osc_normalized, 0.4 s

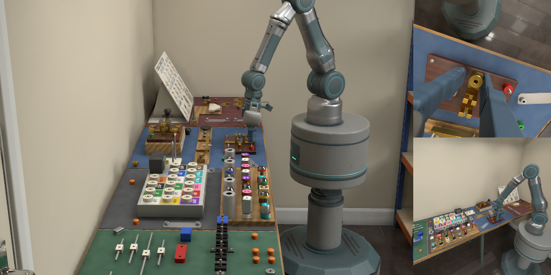R 382 158 801, 1 1 -100, 13 99 1, 33. Base. Camera 844 2541 1626, -11 -94 -32, -99 12 -1

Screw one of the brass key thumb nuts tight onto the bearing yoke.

[-0.102, 0.096, -0.002, 0.003, 0.001, 0.000, 0.43, -0.001, -0.004, -0.003]
